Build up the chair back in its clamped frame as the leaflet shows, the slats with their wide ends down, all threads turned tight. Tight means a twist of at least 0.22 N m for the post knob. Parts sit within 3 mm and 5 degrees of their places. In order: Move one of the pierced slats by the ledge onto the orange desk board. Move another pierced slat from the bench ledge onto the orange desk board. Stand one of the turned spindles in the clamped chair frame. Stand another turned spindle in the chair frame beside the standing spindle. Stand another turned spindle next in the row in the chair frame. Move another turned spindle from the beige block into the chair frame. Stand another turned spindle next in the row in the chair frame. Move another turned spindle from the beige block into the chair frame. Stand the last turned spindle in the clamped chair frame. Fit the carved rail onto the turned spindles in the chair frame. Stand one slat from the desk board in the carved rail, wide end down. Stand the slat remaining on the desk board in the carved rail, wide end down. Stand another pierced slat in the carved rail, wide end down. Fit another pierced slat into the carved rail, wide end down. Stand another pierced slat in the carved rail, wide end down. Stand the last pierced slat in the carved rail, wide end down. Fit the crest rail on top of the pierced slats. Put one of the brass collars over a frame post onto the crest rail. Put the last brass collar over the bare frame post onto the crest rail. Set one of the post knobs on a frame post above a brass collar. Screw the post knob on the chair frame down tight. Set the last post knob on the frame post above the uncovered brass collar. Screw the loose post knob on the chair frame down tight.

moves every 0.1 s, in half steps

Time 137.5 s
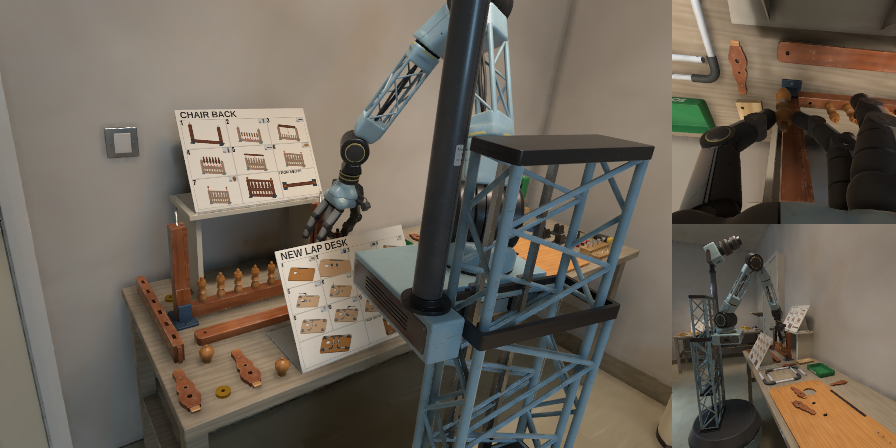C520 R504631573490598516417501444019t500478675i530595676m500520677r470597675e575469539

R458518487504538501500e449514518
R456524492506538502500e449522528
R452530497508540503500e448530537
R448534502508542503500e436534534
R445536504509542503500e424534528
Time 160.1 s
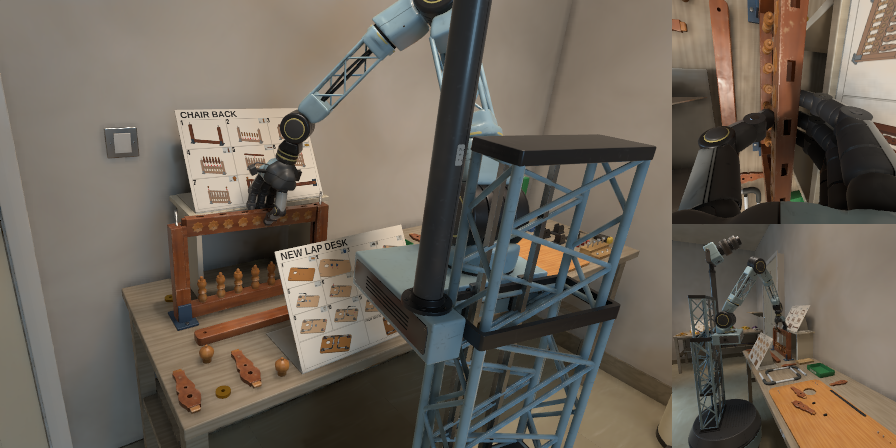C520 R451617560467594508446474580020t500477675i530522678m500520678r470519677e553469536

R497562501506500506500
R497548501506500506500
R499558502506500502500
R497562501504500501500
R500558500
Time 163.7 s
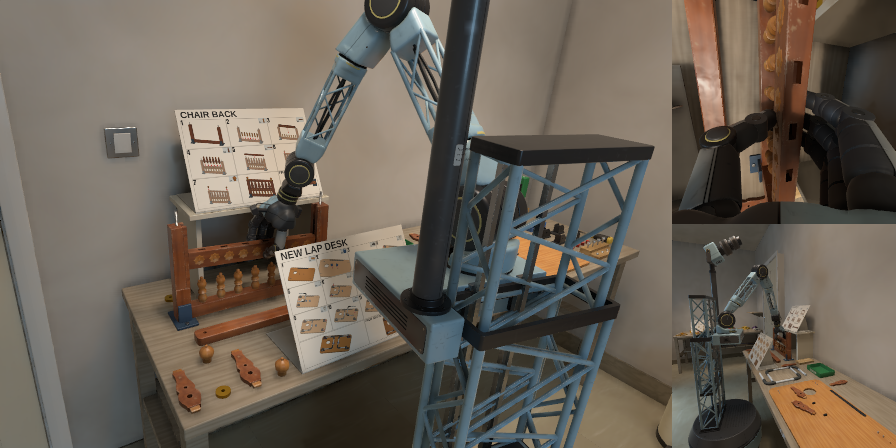C520 R451641559464593512447470579020t500479674i530524679m500523678r470522678e529475531

hold
R499502502
R499506502
R499510502
R499514502
R500498500500500500500
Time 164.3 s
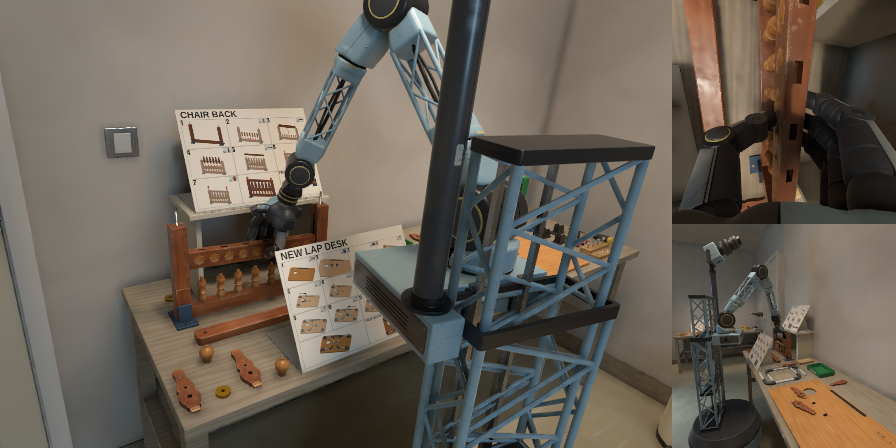C520 R451641559464593512447469579020t500480674i530525679m500523678r470522678e528475531

hold
hold
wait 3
R499498502
R499500502
R499500504
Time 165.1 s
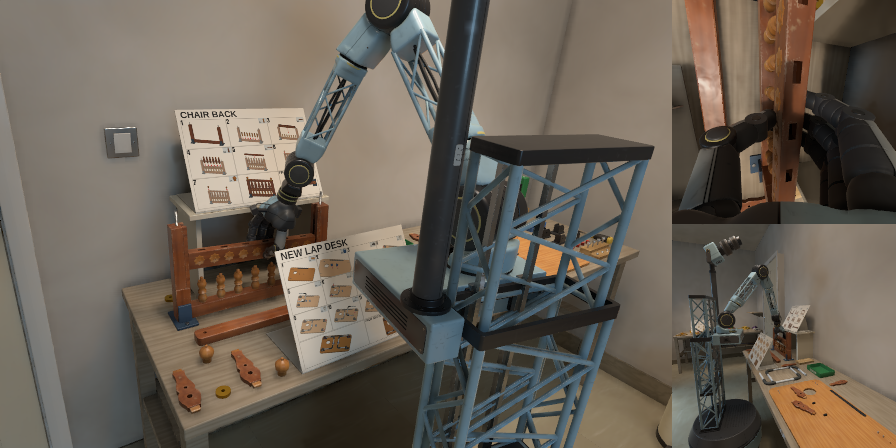C520 R451641559464593511447470579020t500479674i530524679m500523678r470521678e530476532

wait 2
R499500502
R500500500
R503500499
hold
R502500501
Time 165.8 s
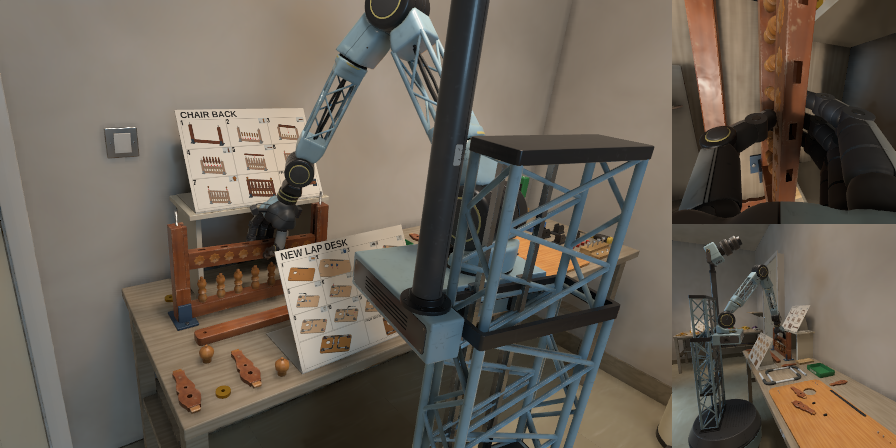C520 R451641559464593511447470579020t500480674i530524679m500523678r470522678e530475532

R499500502
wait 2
R499502502
R499506502
R499510502
R499514502
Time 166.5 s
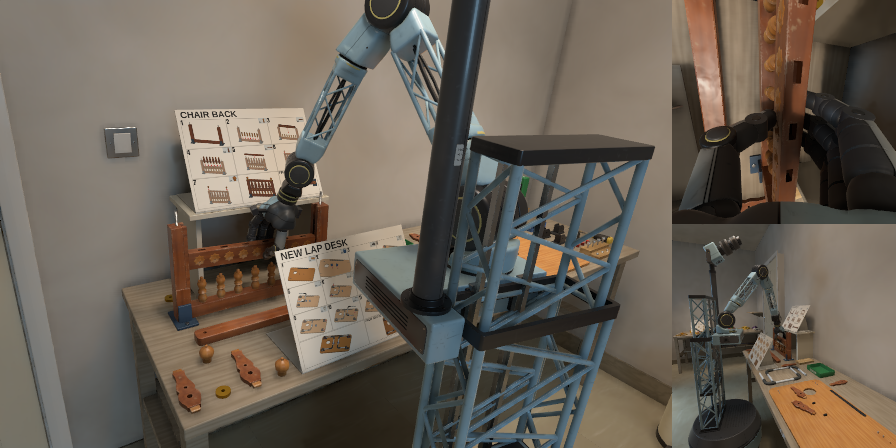C520 R451642559464593511447470579020t500480674i530524679m500523678r470522678e529476532

R500498500
hold
hold
hold
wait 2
R501494503
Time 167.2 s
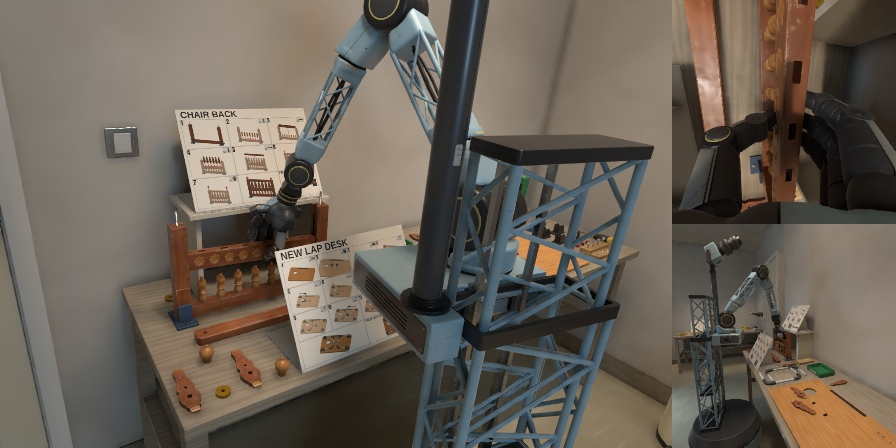C520 R451642559465593511447470579020t500479674i530524679m500523678r470521678e529476532

hold
R503496503503500503500
hold
R499496504
R497496501
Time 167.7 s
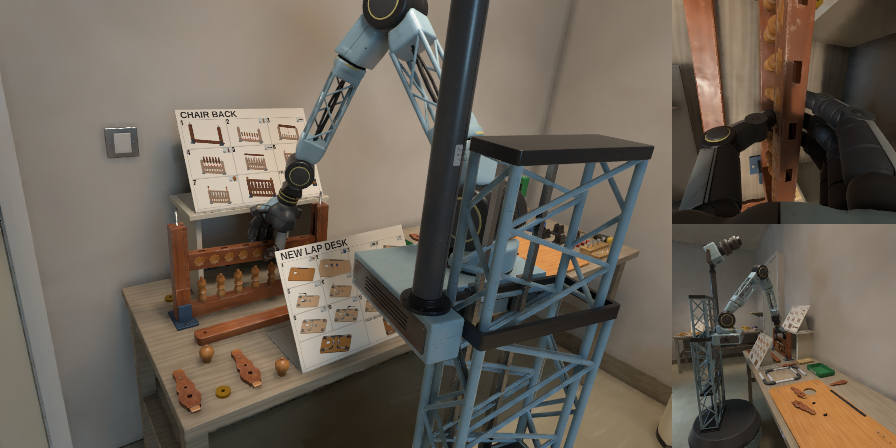C520 R451642559464593511447470579020t500479674i530524679m500523678r470521678e528476532

hold
R498496499
R501496498
R503496499
hold
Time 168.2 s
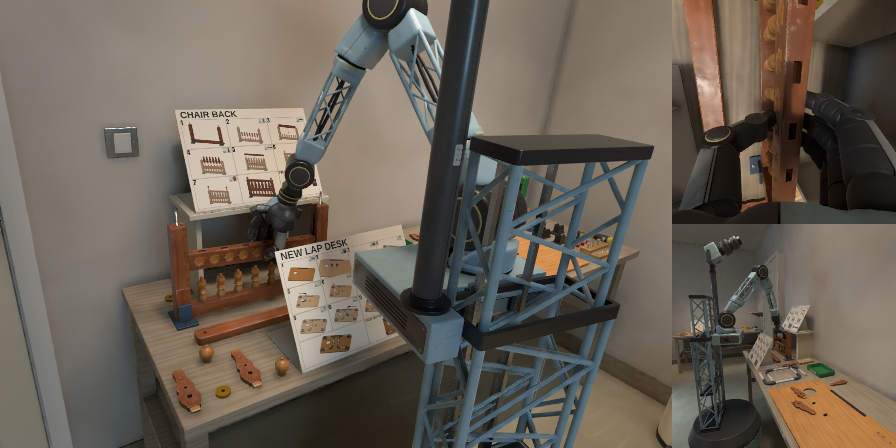C520 R451642559464593512447469579020t500479674i530524679m500523678r470521678e528476531

R502496501
R499496502
hold
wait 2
R500500500
R500504500
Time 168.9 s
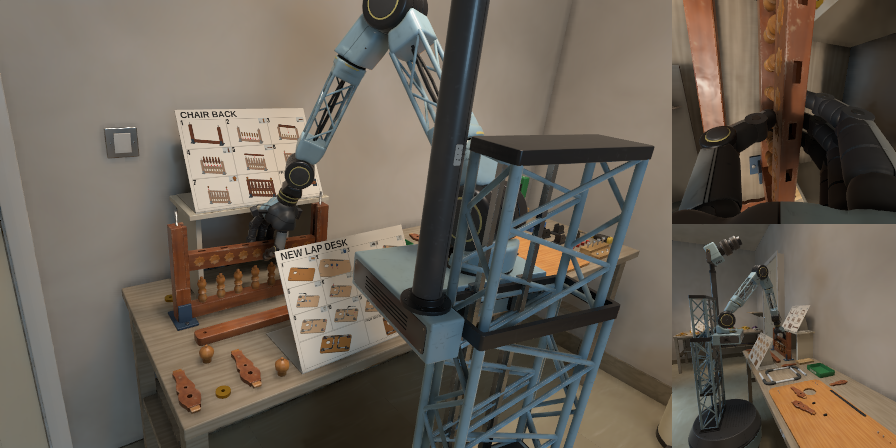C520 R451642559464593512447469579020t500479674i530524679m500523678r470521678e528476531

R499508502
R499512502
R500498500500500500500
hold
hold
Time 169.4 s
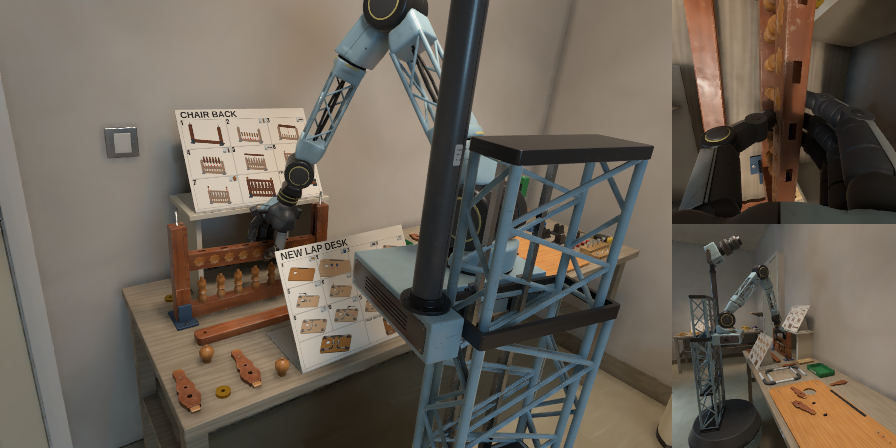C520 R451642559464593511447470579020t500479674i530524679m500523678r470521678e529476532

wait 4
R499500502
hold
R501500503
hold
hold
R500500500
R498500499
hold
hold
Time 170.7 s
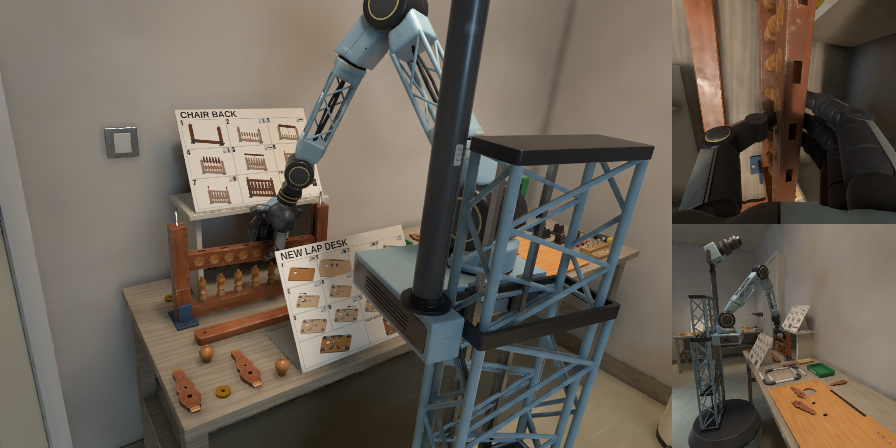C520 R451642559464593511447470579020t500479674i530524679m500523678r470521678e529476532

hold
hold
R499500502
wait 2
R500502500
R500506500
R499510502
R499514502502500501500
R500498500500500500500
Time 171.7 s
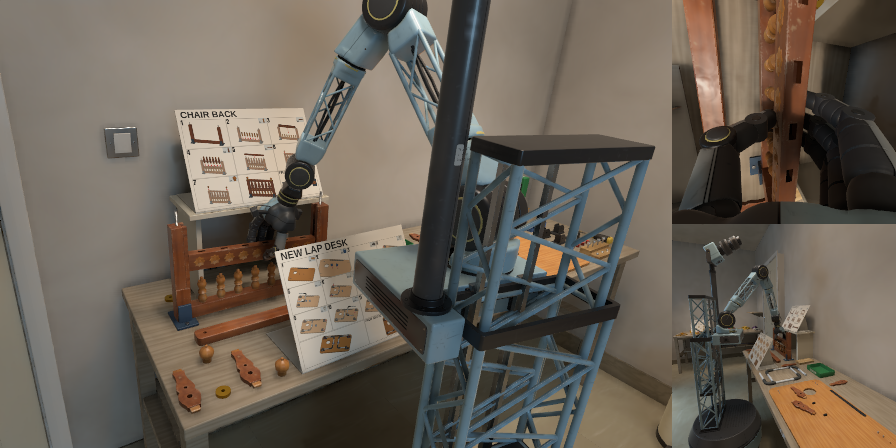C520 R451643559464592512447469579020t500480674i530524679m500523678r470521678e527476531

R500496500500500500500
Rt500523490m500485495
R500498500
hold
hold
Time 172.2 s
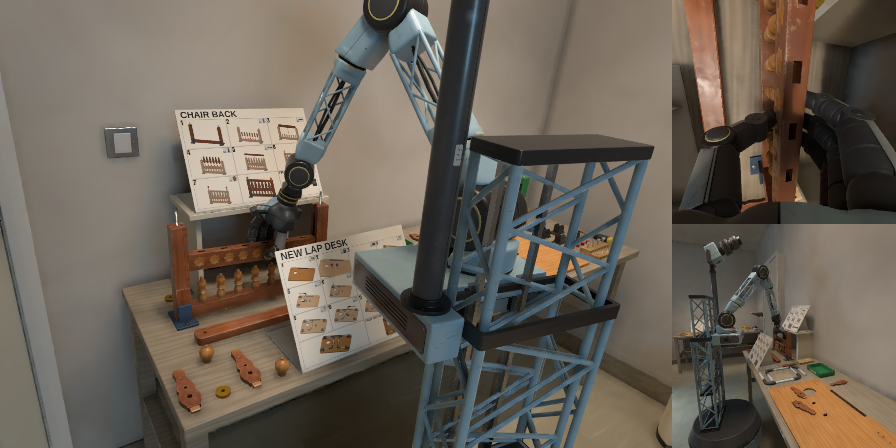C520 R451642559464593511447470580020t500479674i530524679m500523678r470521678e529476532

hold
R499500502504500501500
R499500504
hold
hold
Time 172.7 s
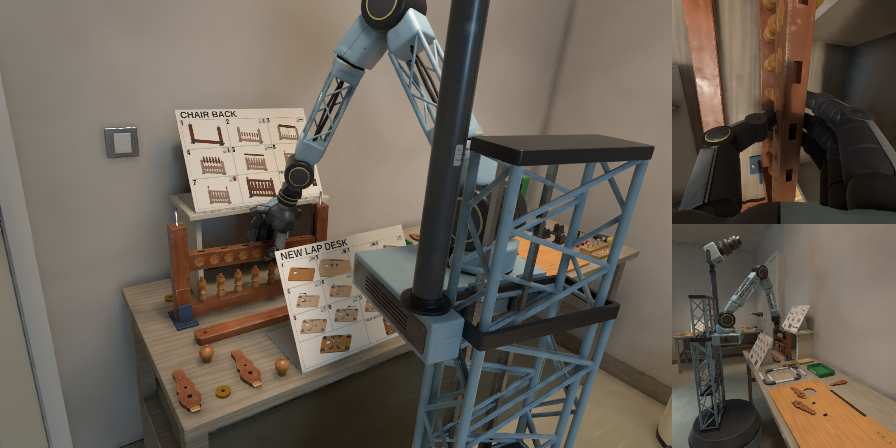C520 R451642559464593512447469579020t500479674i530524679m500523678r470521678e528476531

R499500502
hold
R500500500
R503500499
R500500500
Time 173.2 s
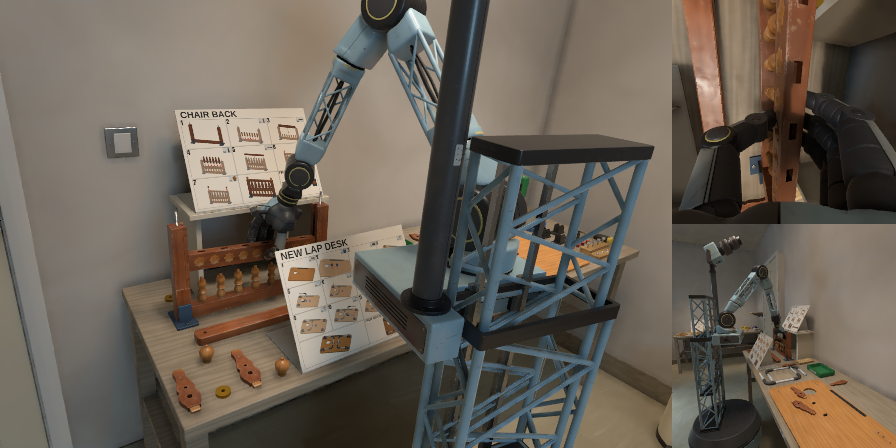C520 R451642559464593512447469579020t500480674i530524679m500523679r470522678e527476530

R499500502
hold
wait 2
R499504502
R499510502
R499514502
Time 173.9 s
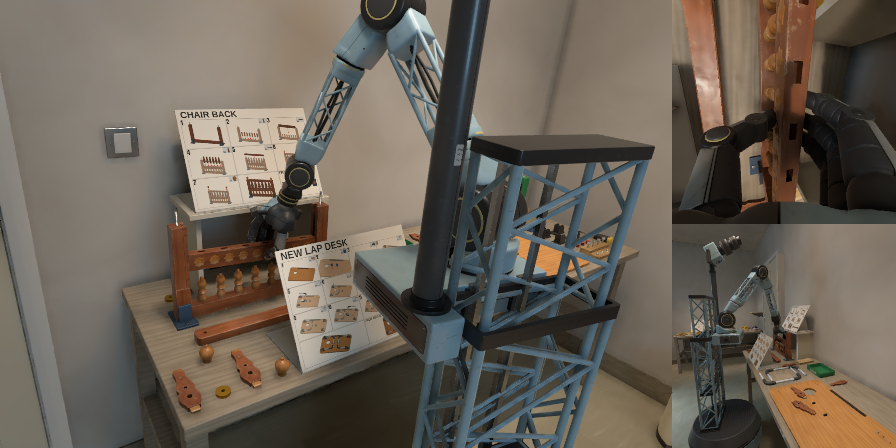C520 R451643559464592512447469579020t500480674i530524679m500523678r470522678e527476530

R500498500500500500500
hold
hold
hold
hold
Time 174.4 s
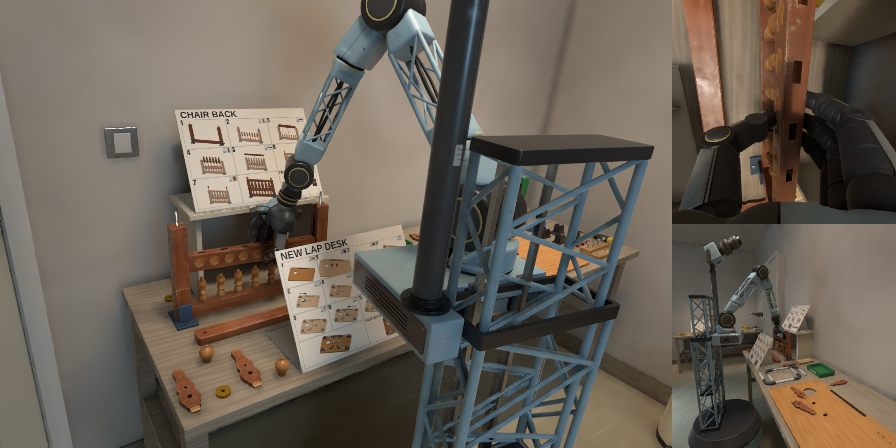C520 R451643559464593512447470579020t500479674i530524679m500523679r470522678e527476531

hold
R499496502
R501498503
R503498503
hold
R501498504
R497498503
R497498501
R498498499
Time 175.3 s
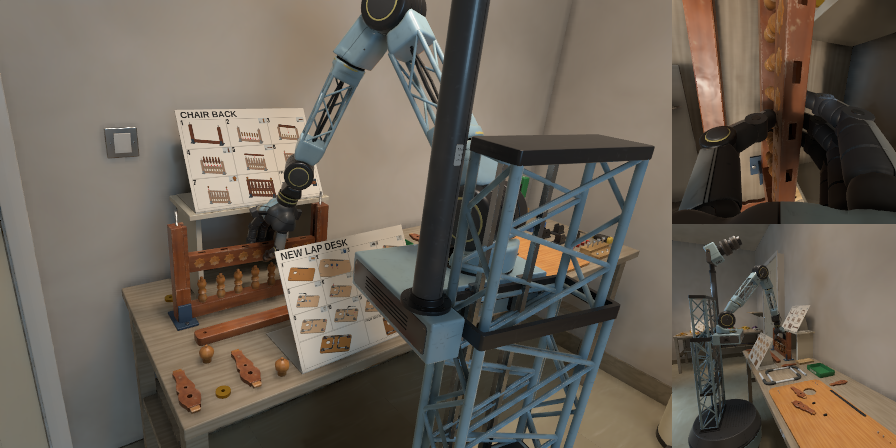C520 R451643559465593512447470579020t500479674i530524679m500523679r470521678e527476532

R499498497
R501498498
R502498501
hold
R499498502
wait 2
R499500502
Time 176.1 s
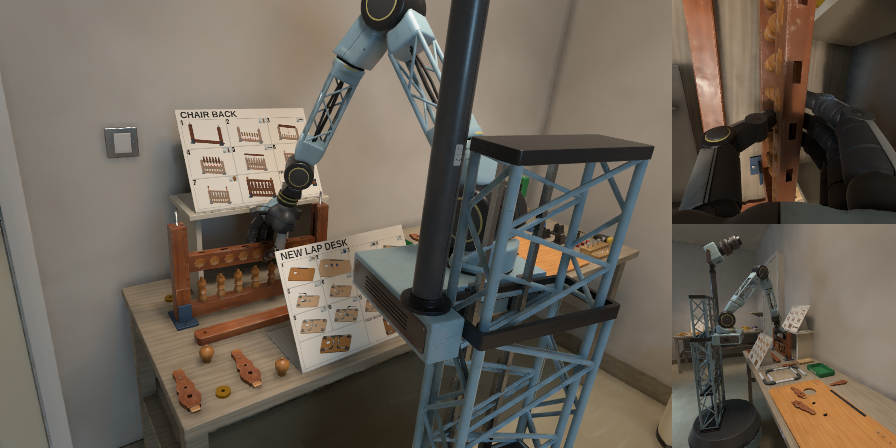C520 R451643559464593512447470579020t500479674i530524679m500523679r470521678e527476531

R499504502
R499508502
R499512502
R499512502
R500498500
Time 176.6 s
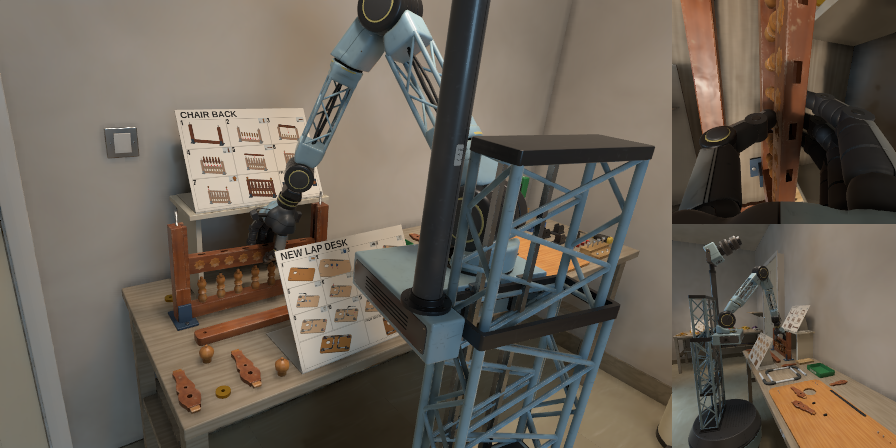C520 R451645559464593512447470579020t500479674i530524679m500523679r470522678e525477531

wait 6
R499496502
hold
R501496503
hold
hold
hold
R500496500
R498496499
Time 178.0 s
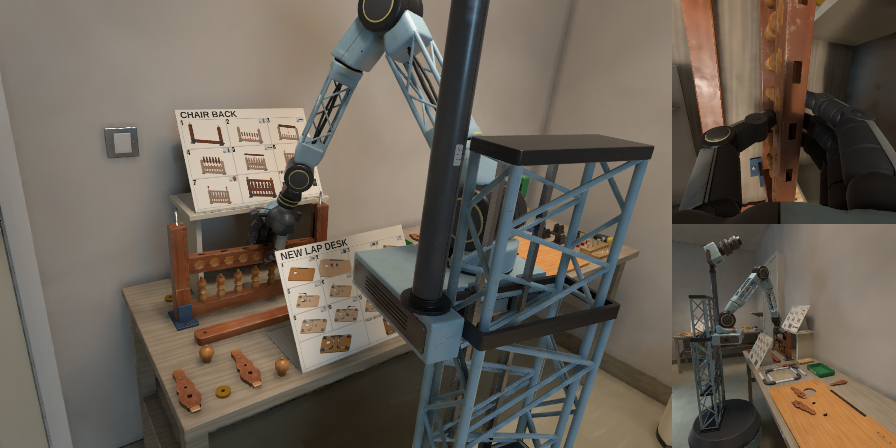C520 R451645559464593512447470579020t500479674i530524679m500523679r470521678e526477531

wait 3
R499496502
hold
hold
R499498502
R499502502
R499506502
R499510502
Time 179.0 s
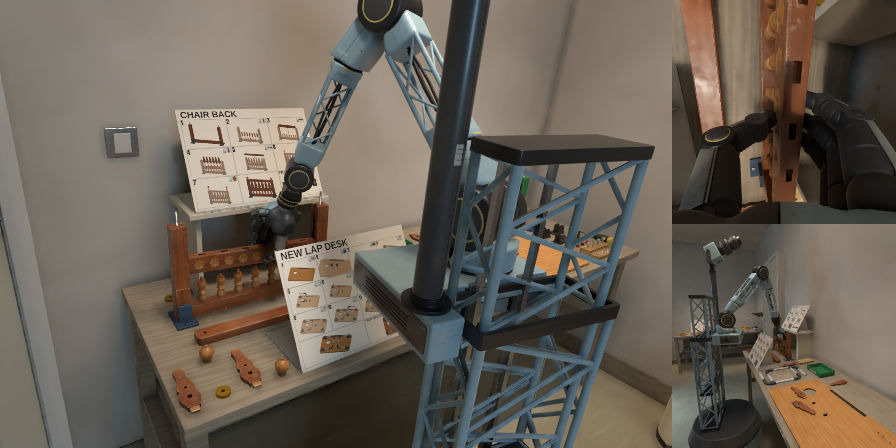C520 R451645559464593512447470579020t500479674i530524679m500523679r470521678e525477531

R500498500
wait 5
R499498502
R499500502
R499500504
hold
hold
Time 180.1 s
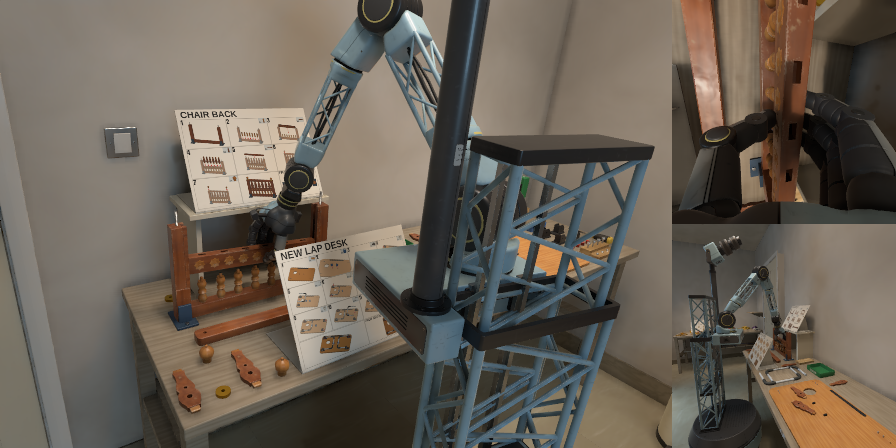C520 R451645559464593512447470579020t500479674i530524679m500523679r470521678e525477531

hold
R499500502
R500500500
R501500498
hold
R499500502
hold
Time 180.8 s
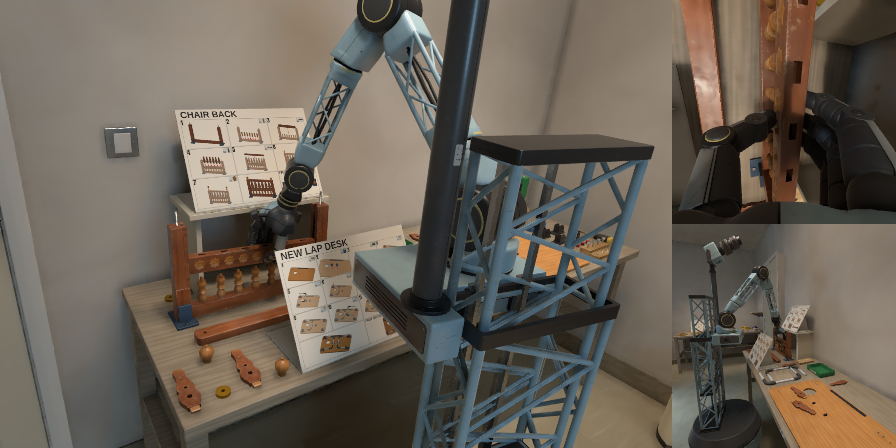C520 R451645559464593512447470579020t500479674i530524679m500523679r470521678e525477531

hold
R499500502504500501500
R499500502505500498500
R499500502506500496500
R499502502506500496500
